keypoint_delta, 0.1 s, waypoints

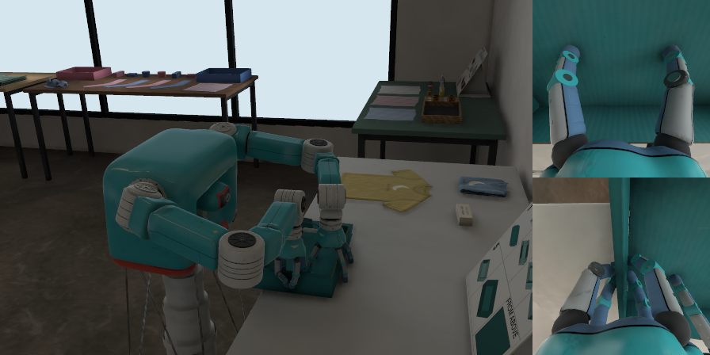R 31 749 1203, -3 99 -13, 89 9 45, 11, tips 0 -7 123, 17 0 126, 0 17 127, -7 0 125. L 145 770 1310, -2 100 1, -47 -2 88, 126, tips 0 73 123, 73 0 123, 0 -73 123, -72 0 123. Base. Camera 781, -1 35 94, 100 4 0

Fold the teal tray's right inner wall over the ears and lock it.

R503509504504498493484498483t499512493i483497492m497481492r521497487 L498514503508501492498498506t500494502i485500505m500501501r503500501 B499500500
